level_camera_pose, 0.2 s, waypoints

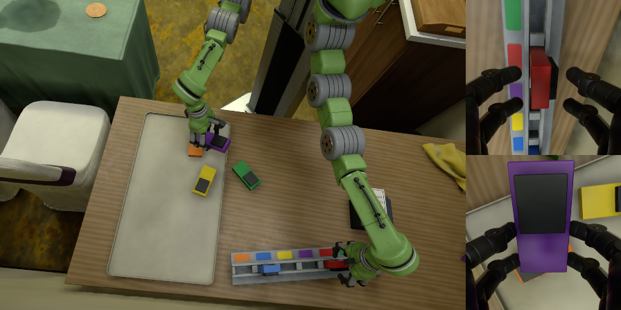R -2 873 414, 22 97 -13, -43 -3 -90, 46, tips 18 -31 146, 18 31 146, -18 30 146, -18 -31 146. L 422 850 -1, 2 99 -10, 9 -10 -99, 43, tips 19 30 146, 18 -30 146, -18 -30 146, -18 30 146. Base. Camera 981, 9 92 37, 100 -10 0
R499718354522597487457497410046t500500500i500500500m500500500r500500500 L605713250502599490509490401043t500500500i500500500m500500500r500500500 B500500500

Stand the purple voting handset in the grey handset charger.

R485715354526595483449499414031t500522493i500467487m500467488r500533488 L598707256494599491515492402044m500500501r500500501
